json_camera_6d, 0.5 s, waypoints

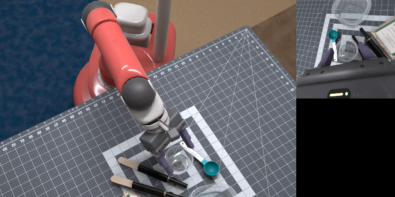R 80 150 1031, 46 72 52, -64 67 -36, 77. Camera 1836, 3 -46 -89
{"arm": {"position": [0.080, 0.150, 1.031], "rotation": [0.611, 0.166, -0.774, -0.644, 0.673, -0.364], "gripper": 0.077}}

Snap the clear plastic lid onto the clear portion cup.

{"arm": {"position": [0.076, 0.149, 1.037], "rotation": [0.562, 0.093, -0.822, -0.643, 0.674, -0.364], "gripper": 0.072}}
